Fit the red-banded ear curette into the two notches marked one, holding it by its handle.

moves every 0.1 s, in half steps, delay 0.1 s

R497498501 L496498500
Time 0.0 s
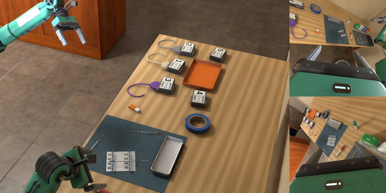C540 R469761461548568556540540417110e392791391 L427755636547556432442462428110e324774663

R497494501 L496494500
R496482500e503482499 L497482501e503484499
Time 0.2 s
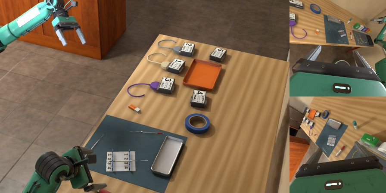C540 R469761461548568556540540417110e392791391 L427755636547556432442462428110e324774663

R496466499e500468500 L497468501e503470499
R496454499e502456501 L496456499e503458499
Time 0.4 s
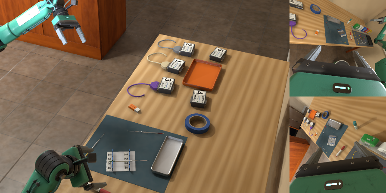C540 R469759461548568556540540417110e392790391 L427752636547556432442462428110e324772663

R496446500e507450498 L496446500e504452500
R497448501e507452498 L496448500e504454500
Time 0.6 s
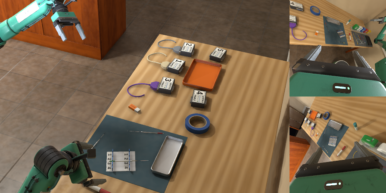C540 R469754460548568556540540417110e392786391 L427747636547556432442462428110e324768663

R497452501e504452500 L497452501e503456499
R497456501e500456500 L498458499e503458499
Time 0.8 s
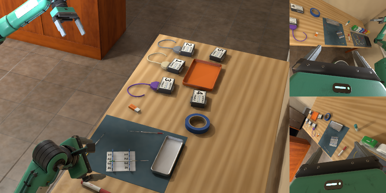C540 R469748460548568556540540417110e393780391 L427742636547556432442462428110e324763663

R496454500e501454498 L497456501e503456499
R496456500e500456500 L496458500e500458500
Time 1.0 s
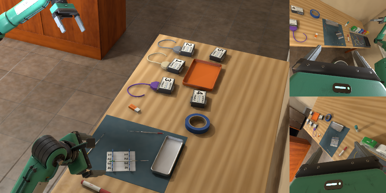C540 R469744461548568556540540417110e393776391 L427737636547556432442462428110e324758663

R496456500e500454500 L496456500e500456500
R497454501e500454500 L496454500e503456499
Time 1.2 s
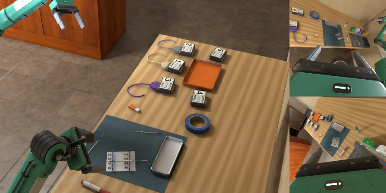C540 R469738461548568556540540417110e393769391 L427732636547556432442462428110e324751663

R497456501e500454500 L496456500e503456499
R496464499e496460500 L496466500e499462497
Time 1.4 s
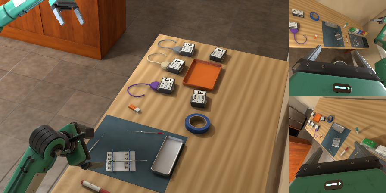C540 R469734461548568556540540417110e393766391 L427728636547556432442462428110e324749663

R496478499e496476500 L497480501e501476498
hold
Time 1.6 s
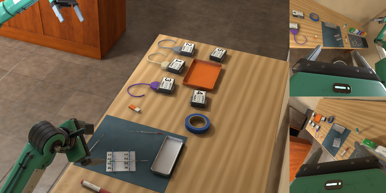C540 R469731460548568556540540417110e392761391 L427725636547556432442462428110e324744663

R497498501
hold
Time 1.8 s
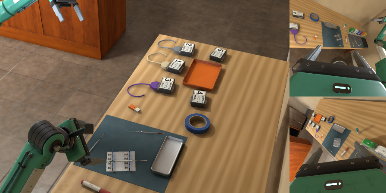C540 R469731460548568556540540417110e392761391 L427725636547556432442462428110e324744663

hold
hold
Re507504505
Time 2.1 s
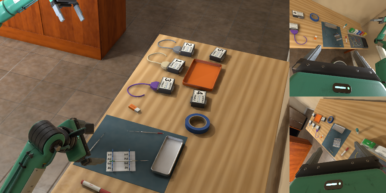C540 R469731460548568556540540417110e392761391 L427725636547556432442462428110e324744663

Re517518517
Re526528529
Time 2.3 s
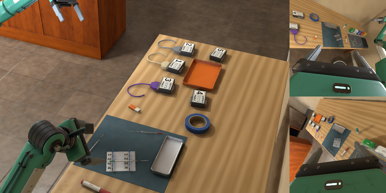C540 R469731460548568556540540417110e393763393 L427725636547556432442462428110e324744663

Re528530534
Re528530534
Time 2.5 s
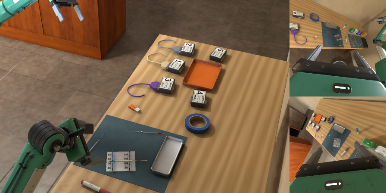C540 R469731460548568556540540417110e395765394 L427725636547556432442462428110e324744663

Re529528537
Re530528539
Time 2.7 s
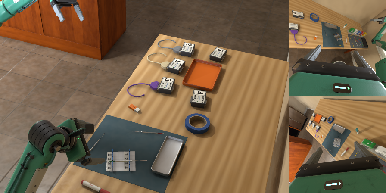C540 R469731460548568556540540417110e398769398 L427725636547556432442462428110e324744663

Re531528542
R499498508498502499460e531522537
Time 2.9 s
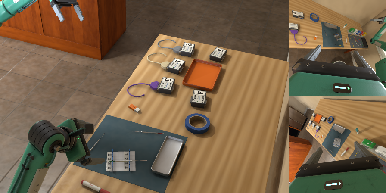C540 R469731460548568556540540418110e401772402 L427725636547556432442462428110e324744663

R508506535496506499460e525502520
R519514565492508499460e523482500
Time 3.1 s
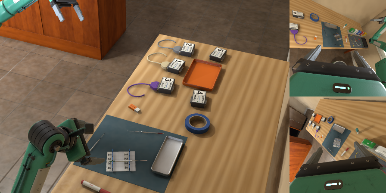C540 R469731461548568556539540417098e404774407 L427725636547556432442462428110e324744663

R528526596489510500460
R536536616489512500466 L496498500
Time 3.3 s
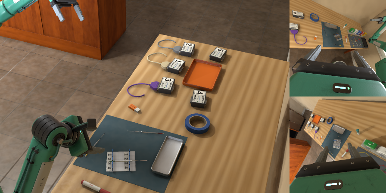C540 R473734470550570551536537414048e408771406 L427725636547556432442462428110e324744663

R537544623490514498500
R536548620490514498500e563430502
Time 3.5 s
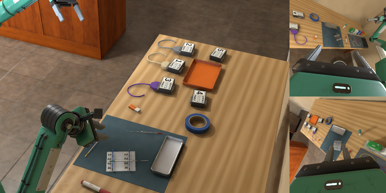C540 R476737480551572547533534412024e410767406 L427725636547556432442462428110e324744663

R531550610492512499500e569440522
R530550601492512499500e572466548
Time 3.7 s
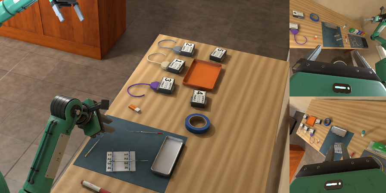C540 R480742492554574541528530409024e417760405 L427725636547556432442462428110e324744663

R531554599492512499500e570508582
R534560609492512499500e568532609
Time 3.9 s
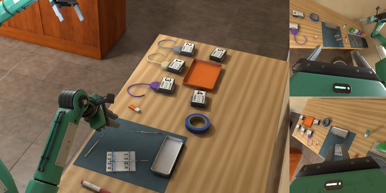C540 R484748503556575536524527407024e424755410 L427725636547557432442462428110e324744663

R534568615492512499500e558546624
R534572613490512498500
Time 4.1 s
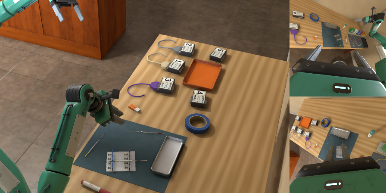C540 R489756517558576529519522404024e434761427 L427725636547557432442462428110e324744663

R533576611489514500500
R532578608489514500500 L496498499
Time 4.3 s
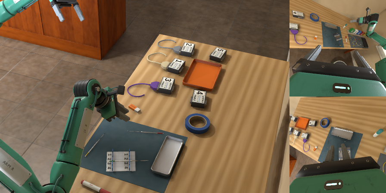C540 R492762526559577525515519403024e436763433 L427725636547557432442462428110e324744663

R531582606490514498500
R530586601490512498500
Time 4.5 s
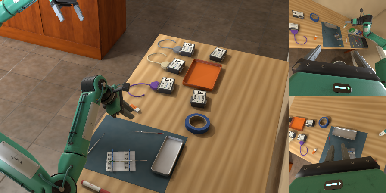C540 R496773540560579517509514401024e440769453 L427725636547556432442462428110e324744663

R529590599490512498500
R528594596490514498500
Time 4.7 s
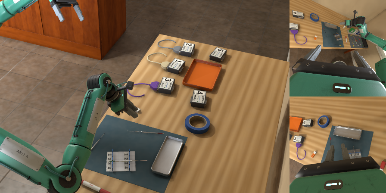C540 R499780548560579512506511401024e440771458 L427725636547556432442462428110e323744663

R526600591487514500500
R526602584489514500500e481516619
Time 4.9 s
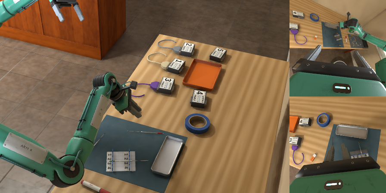C540 R503790558561579506501507400024e440773470 L427725636547556432442462428110e323744663

R521588570492510499500
R512564547494506498500
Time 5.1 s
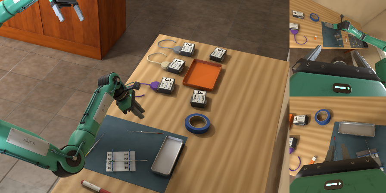C540 R506803570561579498494502400024e437775487 L427725636547556432442462428110e323744663

R505534521498504499500 L497496497
hold
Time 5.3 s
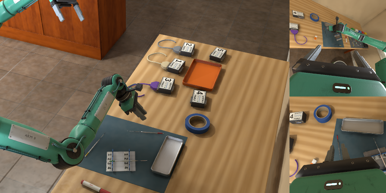C540 R507808573561579495493500400024e437775490 L427725636547556432442462428110e323744663

hold
R498500499
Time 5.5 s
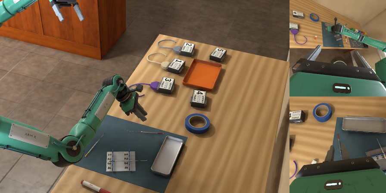C540 R507810574561579495492500400024e436775491 L427725636547556432442462428110e323744663

hold
R511518498
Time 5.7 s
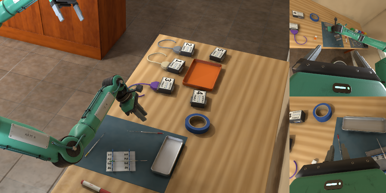C540 R507810574561579495492500400024e436775491 L427725636547556432442462428110e323744663

R530542494
R540560491
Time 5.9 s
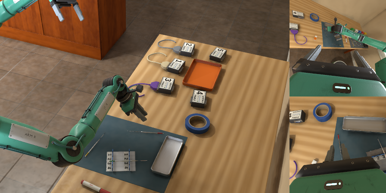C540 R508811574561579495492500400024e436775492 L427725636547556432442462428110e323744663

R541566492
R531560492
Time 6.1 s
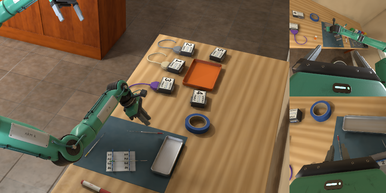C540 R513818574561579495492500400024e436775493 L427725636547556432442462428110e323744663

R517544496
R505524498
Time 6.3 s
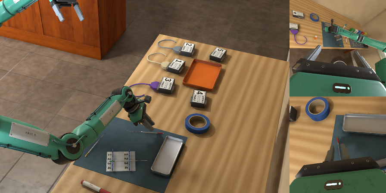C540 R517825573561579495492500400024e435775495 L427725636547556432442462428110e323744663

hold
R499500497
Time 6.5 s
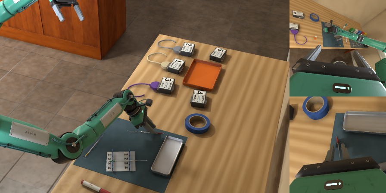C540 R518828573561579495492500400024e435776496 L427725636547556432442462428110e323744663

R499498497
hold
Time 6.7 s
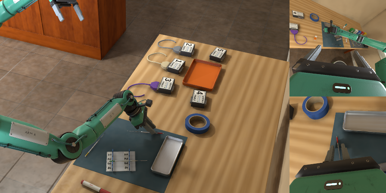C540 R518828573561579495492500400024e435776496 L427725636547556432442462428110e323744663

hold
R499496497
R497494497
hold
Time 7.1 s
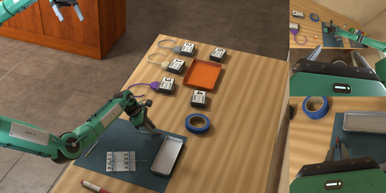C540 R518828573561579495492500400024e435776496 L427725636547556432442462428110e323744663

hold
hold
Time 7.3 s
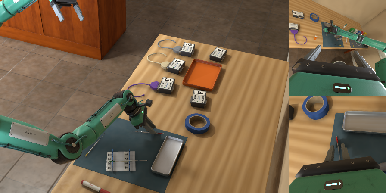C540 R517828573561579495492500400024e435776496 L427725636547556432442462428110e323744663

R499500497500498500500
R500504496500496500500
R500506496500496500500
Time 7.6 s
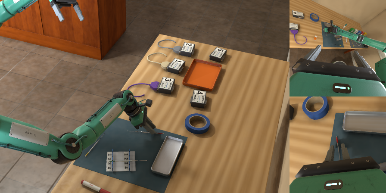C540 R517828573561579495493500400024e435776496 L427725636547556432442462428110e323744663

R499506497
R498506499
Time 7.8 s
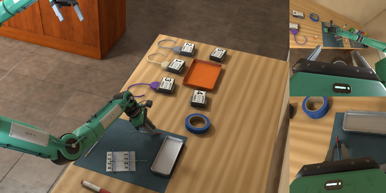C540 R518829572561579496494500400024e435776495 L427725636547556432442462428110e323744663

R498506499
R499506497
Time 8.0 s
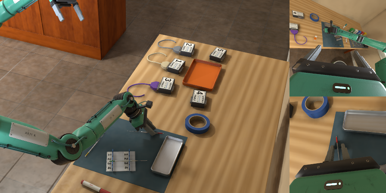C540 R518830572561579496494500400024e434776495 L427725636547556432442462428110e323744663

R497506497
R499498497
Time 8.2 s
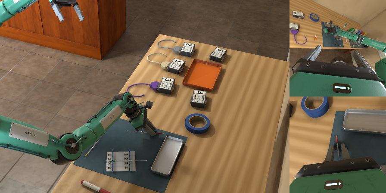C540 R518831572561579496494500400024e434776496 L427725636547556432442462428110e323744663

hold
hold
hold
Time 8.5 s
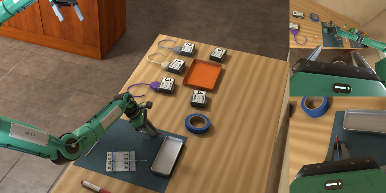C540 R518831572561579496494500400024e434776496 L427725636547556432442462428110e323744663

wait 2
R499498497500500500476
hold
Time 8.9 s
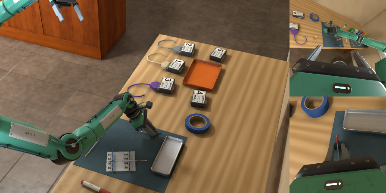C540 R518831572561579496494500400024e434776496 L427725636547556432442462428110e323744663

hold
R498498499
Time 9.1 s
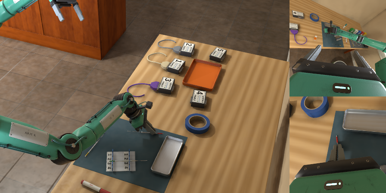C540 R518830572561579496494500400003e434776496 L427725636547556432442462428110e323744663

hold
R496490499
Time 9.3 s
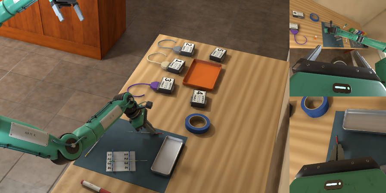C540 R518830572561579496494500400003e434776496 L427725636547556432442462428110e323744663

R497476497
R499464497
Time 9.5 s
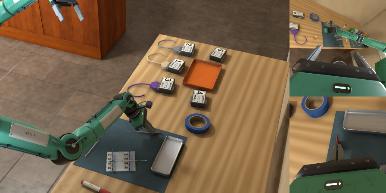C540 R517829572561579496494500400003e435776495 L427725636547556432442462428110e323744663

R499460497
R498470499
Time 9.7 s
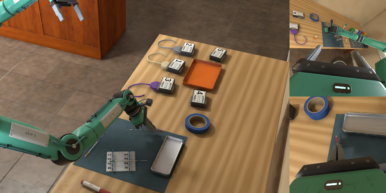C540 R518825572561579496494500400003e436775494 L427725636547556432442462428110e323744663

hold
hold
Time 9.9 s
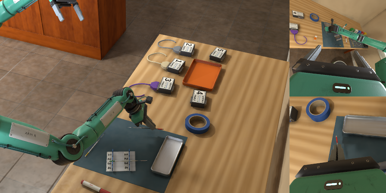C540 R518823572561579496494500400003e436775494 L427725636547556432442462428110e323744663

R495496496
R476486478501498498500
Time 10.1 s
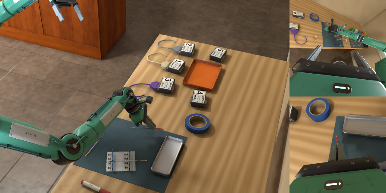C540 R518823572561579496494500400003e436775494 L427725636547556432442462428110e323744663

R457478456501494498500
R439480434500494500500
